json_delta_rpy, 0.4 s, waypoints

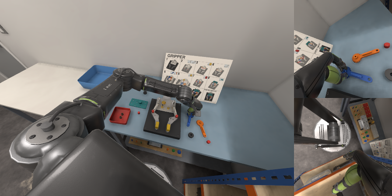R 1 -252 755, -43 -49 -76, 48 59 -65, 96, tips 15 -12 123, 21 106 124, 4 106 125, -13 107 122, -28 104 102. L 519 -11 889, 0 -1 -100, -76 65 -1, 6, tips 15 -36 124, 24 -57 126, 6 -58 125, -10 -41 57, -22 -41 52. Base. Head 33 49. Camera 86 42 1425, 55 36 -76, 55 -84 0

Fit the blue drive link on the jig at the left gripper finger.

{"right": {"position": {"x": -0.5, "y": 0.7, "z": 0.3}}, "left": {"position": {"x": -0.1, "y": 1.1, "z": 35.4}, "rotation": {"roll": 0.0, "pitch": 0.0, "yaw": -0.1}, "grip": 0.00, "thumb": {"thumb_x": 1.9, "thumb_y": -14.8, "thumb_z": -5.1}, "index": {"index_x": -1.8, "index_y": 8.0, "index_z": -2.8}, "middle": {"middle_x": -0.2, "middle_y": 5.2, "middle_z": -2.4}, "ring": {"ring_x": -0.9, "ring_y": -2.6, "ring_z": -2.1}, "little": {"little_x": 0.2, "little_y": -0.3, "little_z": -0.8}}, "base": {"forward": 0.0, "left": 0.2, "turn_left": 0.0}, "head": {"pan": -0.1, "tilt": 0.0}}
